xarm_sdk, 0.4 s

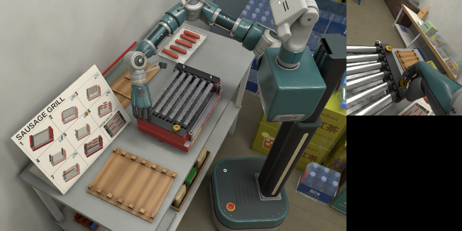R 541 -22 129, -1 0 -100, -17 99 1, 19, tips 14 31 124, 21 65 125, 4 64 124, -12 60 122, -27 63 110. Base. Camera 479 815 1196, -3 -61 -79, -100 4 1
arm.set_servo_cartesian([541.4, -22.4, 129.4, 179.7, -0.3, -170.5])
arm.set_gripper_position(170)
arm.move_thumb(13.9, 30.6, 124.0)
arm.move_index(21.4, 65.4, 125.4)
arm.move_middle(3.5, 64.2, 124.0)
arm.move_ring(-12.5, 60.3, 121.8)
arm.move_little(-27.4, 63.0, 109.6)
base.move(0.0, 0.0, 0.0)

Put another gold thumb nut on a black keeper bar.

arm.set_servo_cartesian([540.8, -22.5, 130.1, 180.3, 0.3, -147.7])
arm.set_gripper_position(51)
arm.move_thumb(13.2, 30.8, 124.0)
arm.move_index(21.3, 65.7, 124.5)
arm.move_middle(3.6, 64.3, 123.2)
base.move(0.1, 0.1, 0.0)
